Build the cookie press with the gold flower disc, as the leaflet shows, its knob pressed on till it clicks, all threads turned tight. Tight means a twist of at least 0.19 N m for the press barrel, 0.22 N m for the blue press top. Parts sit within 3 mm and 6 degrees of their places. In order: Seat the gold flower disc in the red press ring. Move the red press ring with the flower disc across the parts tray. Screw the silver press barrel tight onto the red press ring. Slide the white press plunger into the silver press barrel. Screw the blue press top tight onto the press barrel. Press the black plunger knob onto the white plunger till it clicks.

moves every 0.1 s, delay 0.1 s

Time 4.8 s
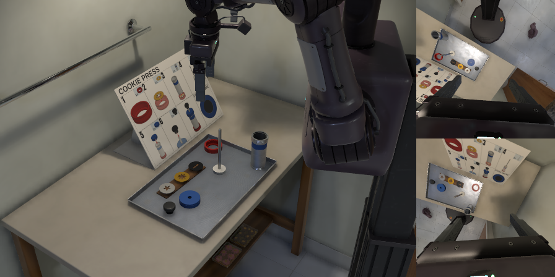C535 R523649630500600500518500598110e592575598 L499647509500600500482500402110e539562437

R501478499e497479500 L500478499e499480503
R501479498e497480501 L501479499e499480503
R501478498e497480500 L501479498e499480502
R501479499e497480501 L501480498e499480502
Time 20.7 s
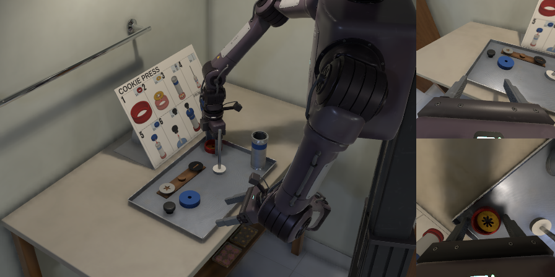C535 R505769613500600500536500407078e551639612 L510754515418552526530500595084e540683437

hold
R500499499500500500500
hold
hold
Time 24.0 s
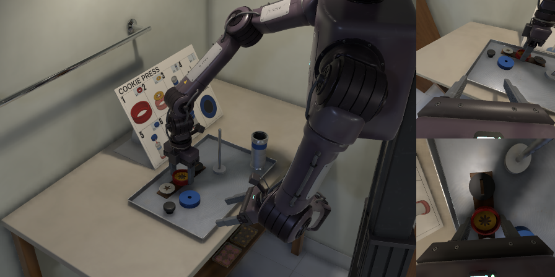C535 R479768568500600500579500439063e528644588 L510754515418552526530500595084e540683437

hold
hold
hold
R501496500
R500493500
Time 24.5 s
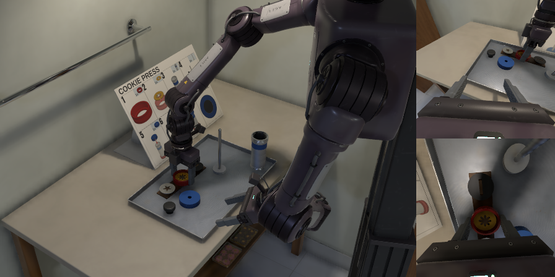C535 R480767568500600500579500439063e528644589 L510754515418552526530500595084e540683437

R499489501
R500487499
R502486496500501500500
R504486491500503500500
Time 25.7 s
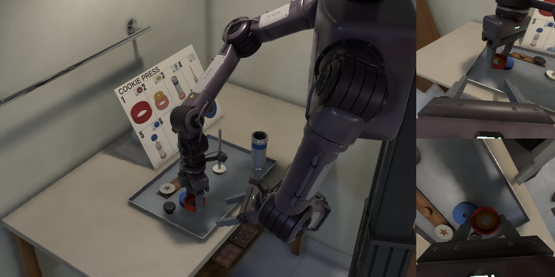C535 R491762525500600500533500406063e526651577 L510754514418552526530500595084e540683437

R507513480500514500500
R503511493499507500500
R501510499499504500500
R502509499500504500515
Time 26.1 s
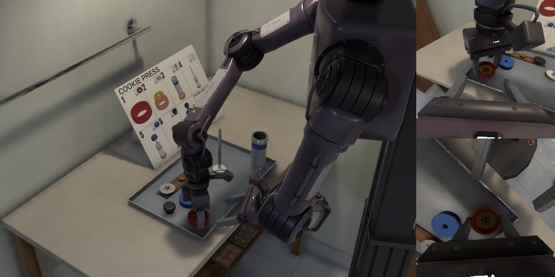C535 R493767520500600500519500402063e527655572 L510754514418552526530500595084e540683437

R501505499
hold
hold
hold
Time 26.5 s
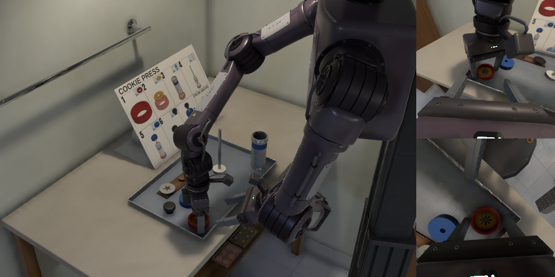C535 R493769520500600500517500401078e527656571 L510754514418552526530500595084e540683437

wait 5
R501500501
hold
hold
hold
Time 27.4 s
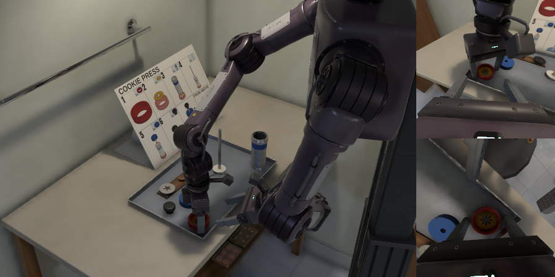C535 R493769520500600500517500401078e527656571 L510754514418552526530500595084e540683437

R501490500500499501500
R502479500500498501496
R504468505500496500500
R509462511500492500500
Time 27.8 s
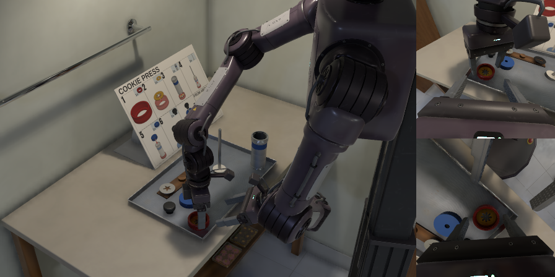C535 R494761521500600500520500402078e526652576 L510754514418552526530500595084e540683437

R518465524500487500500
R527473536500482499500
R533480544500479499500
R536484548500479500500
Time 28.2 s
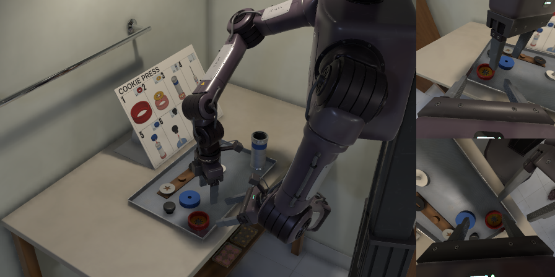C535 R504748535500600500544500410074e532643594 L510754514418552526530500595084e540683437

R537486549500479500500
R538486549501479499500
R536486548501480500500
R536486549500479500500
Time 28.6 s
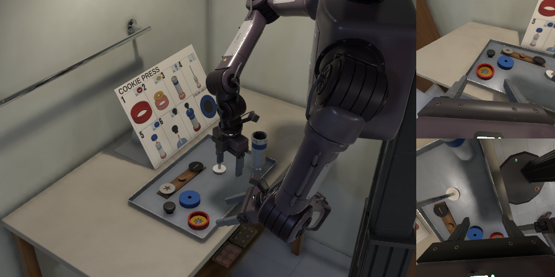C535 R520742557499600500570501428074e549633613 L510754515418552526530500595084e540683437

R537485549500479499500
R536485547500480500500
R535486545500480500500
R532488541501482500500
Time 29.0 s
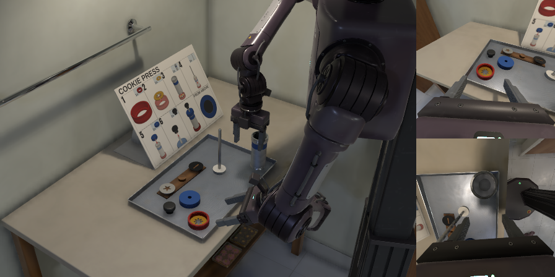C535 R536736578499600499588500453074e575621624 L510754515418552526530500595084e540683437

R524491531501486500500
R515493520500491499500
R507496510500495499500
hold
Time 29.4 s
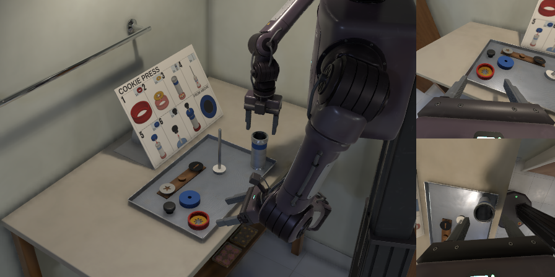C535 R544733588500600500594500467074e589617625 L510754515418551526530500595084e540683437

hold
hold
R501505499 L495503501
R500512499 L488507503
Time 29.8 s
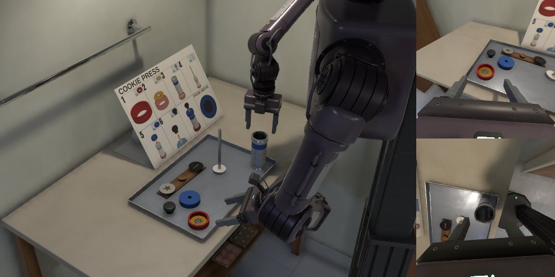C535 R543734588500600500594500467074e588617625 L509755515418552526530500595084e540683437

R500518500 L479512506
R499520500 L473515508
R499518499 L472516508
R501514499e486503499 L476515507
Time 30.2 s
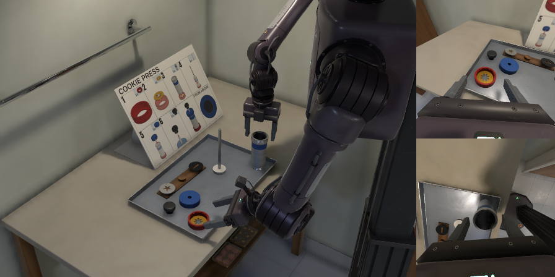C535 R543742588500600500594500467074e583620625 L498761519418551526530500595084e538682440

R502507499e492500500 L481512505
L486508503
L493504501
hold
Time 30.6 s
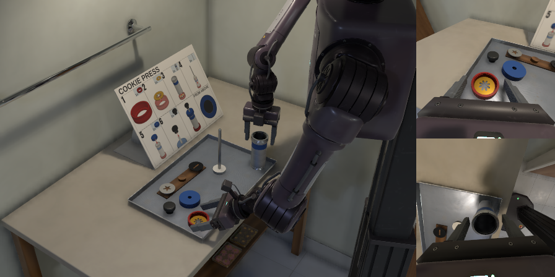C535 R543744588500600500594500467074e581620625 L491765521418551526530500595084e538682443

hold
R501499499501500500460 L500499499500500500460
R501499499501500500460 L500499499500500500460
R500499498500500500460 L501499499500500500460
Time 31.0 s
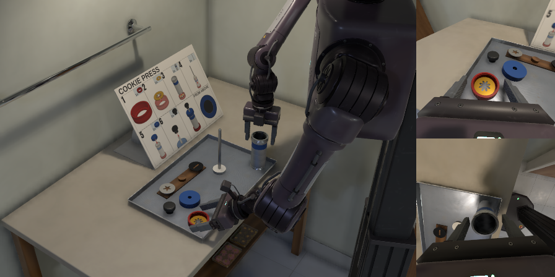C535 R543744588500600500594500467073e581620625 L491765521418552526530500595084e538682443

R500500499500500500460 L501499499
R501500499500500501460 L501499499500500500460
R501500499500500501490 L501499499500500500460
R501500499500500500490 L500499499500500500490
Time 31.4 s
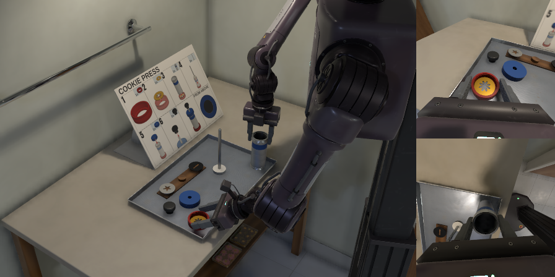C535 R543744588500600500594500467055e581620625 L491765521419552526530500595062e538682443

R501500500500500500490 L500500499500500500490
L500500499500500500490
R501500499
hold
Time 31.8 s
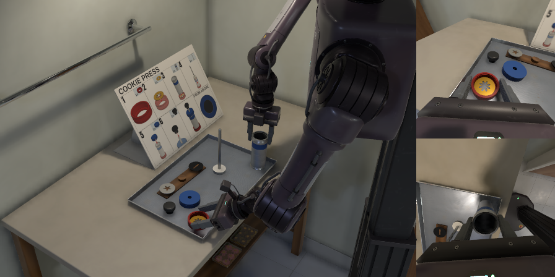C535 R543744588500600500594500467055e581620625 L491765521419552526530500595062e538682443

hold
hold
R501491499
R499481497
R491475486500494500500
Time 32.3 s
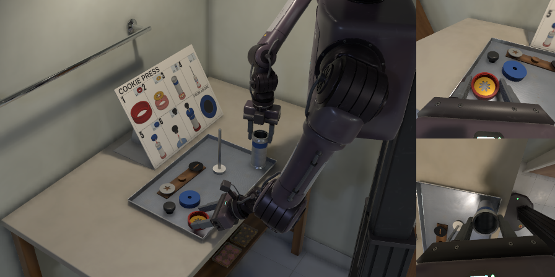C535 R543740588500600500594500467055e583619625 L491765521419552526530500595062e538682443

R482473474500487500500
R474474463501481500500
R469476456501477500500
R468477453500476500500
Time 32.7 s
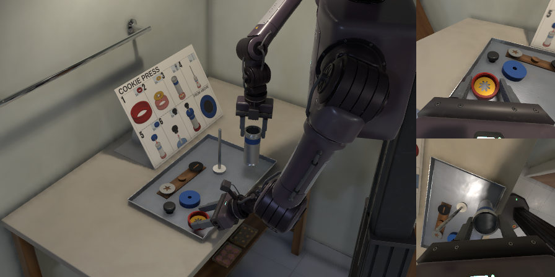C535 R532729573500600501600500494055e569620624 L491765521419552526530500595062e538682443

R468478452500476500500
R468482452500476500500e440499475
R467485452500475500500
R467489451500475500500
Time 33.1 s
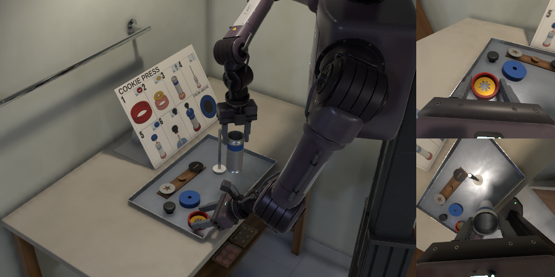C535 R517722553500600501595500531055e544621613 L491765521419552526531500595062e538682443

R467493450500476500500
R466497450500476500500
R467501452500476500500
R471508457499476501500
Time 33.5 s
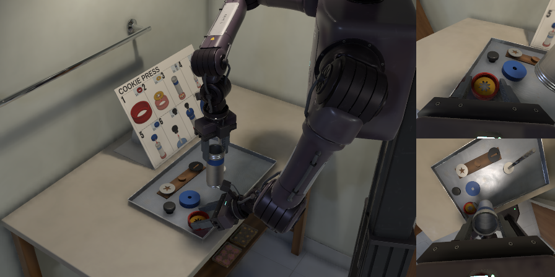C535 R502721532501600501578499563055e524622594 L491765521419552526531500595062e538682443

R477516465499476501500
R485524476500479501500
R491528484500481500500e485496469
R496526491500485500500e484480468
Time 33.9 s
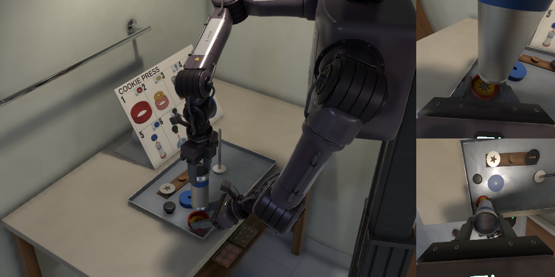C535 R494731520500600500553500585055e516624579 L491765521419552526531500595062e538682443

R497521497500489501500e487478471
R499513500500494501500e493486482
R501504501500498500500e497494492
hold
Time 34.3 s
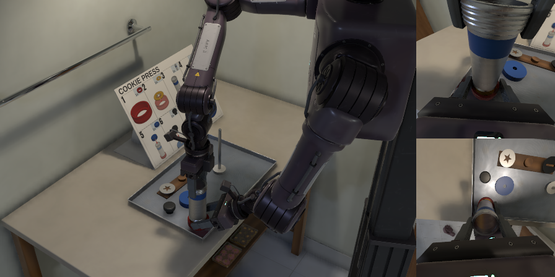C535 R493737520500600500543500590055e512617571 L491765521419552526531500595062e538682443

hold
R502502500
R503506500
R502508500
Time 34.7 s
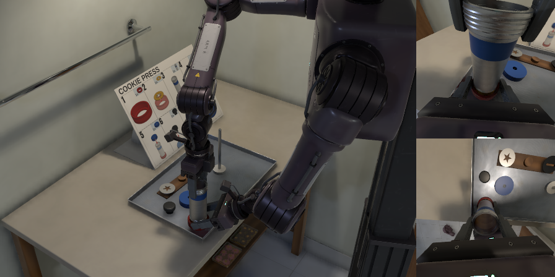C535 R493739520500600500543500590055e512618571 L491765521419552526531500595062e538682443

R501507500
R501504499
R501501499
hold
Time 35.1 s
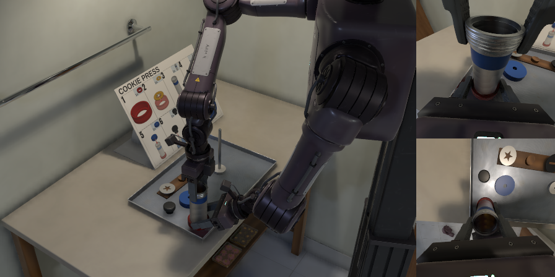C535 R493741520500600501543499590055e512620570 L491765521419552526531500595062e538682443

hold
R501499499500512500500
R501499499500526500500
R501499500499540500500
R501499500499550501500
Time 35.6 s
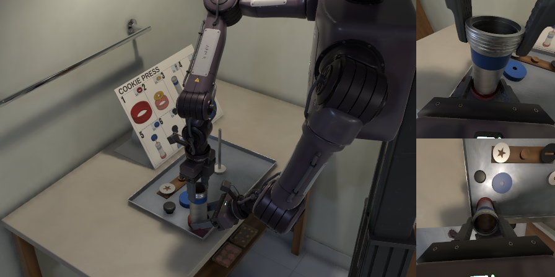C535 R493741520500600501566499575055e513623572 L491765520419552526530500595062e538682443

R501499500500555501500
R501499500500556500500
R501499500500556500500 L501500499500500500500
R501499500500557501500
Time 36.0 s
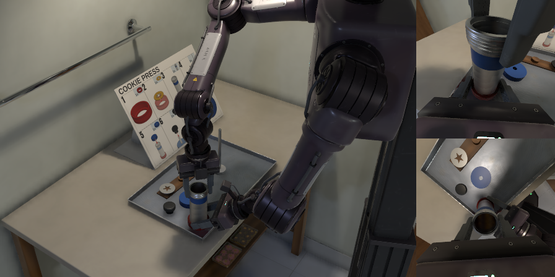C535 R493741520500600500600500503055e516631577 L491765521419552526531500595062e538682443

R501499500500557501500
R501500500500556500500
R501500500500556500500e507513503
R501499500500556500500
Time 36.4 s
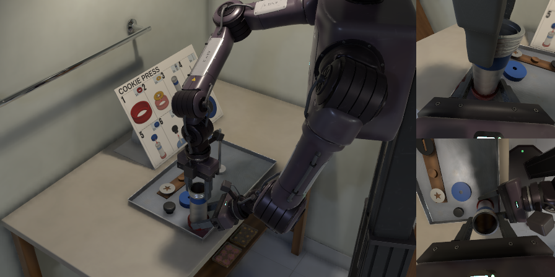C535 R493741520500600500567500426055e520638580 L491765520418551526531500595062e538682443

R501499500501556500500
R501499500501556500500
R502499500501556500500
R502499500501556500500
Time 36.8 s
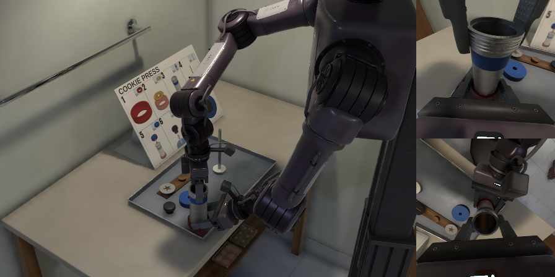C535 R493741520500600499489499401055e524645581 L491765520418551527531499595062e538682443

R502499501501556500500
R501500501501556499500
R501500500501556499500e505510496
R502499500501556499500e500503496
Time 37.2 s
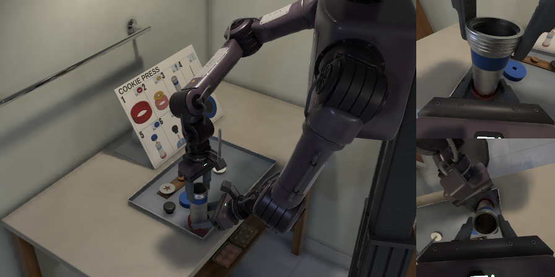C535 R493741520499600499418499443055e528651582 L491765521419552527531499595062e538682443

R502499500501556499500e498500497
R502499500501556499500e498501496
R502499500501557499500e497499496
R501499499500557499500e498501496
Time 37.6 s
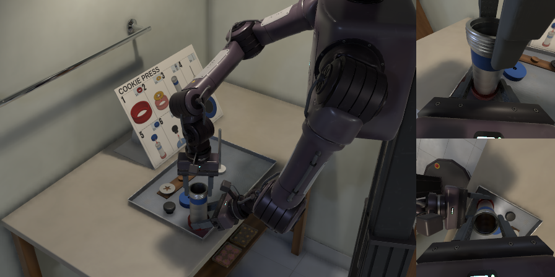C535 R493741520499600500403499525055e528651582 L491765521419552527531499595062e538682443

R501499499500556499500e498500497
R501499499500556499500e500501498
R501499499499556499500e499499499
R501499499499556499500
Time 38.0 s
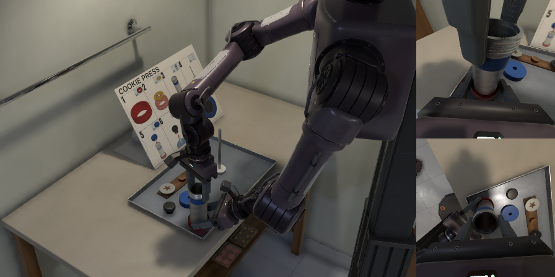C535 R493742520500600501455499589055e528651581 L491765521419552526531499595062e538682443

R501499499499556500500e506509499
R501499499499555500500
R501499500499547500500
R501499500499537500500
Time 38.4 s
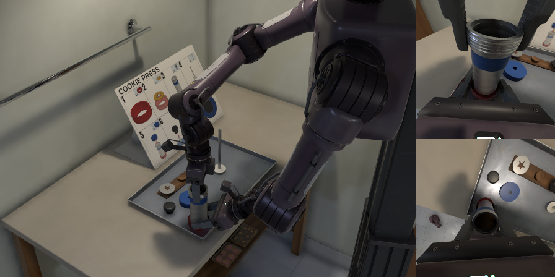C535 R493742520500600500535500594055e531656580 L491765520419552526531500595062e538682443

R501499499499526500500e509512496
R501499499499517500500e517523491
R501499500499509500500e515520492
R501499500
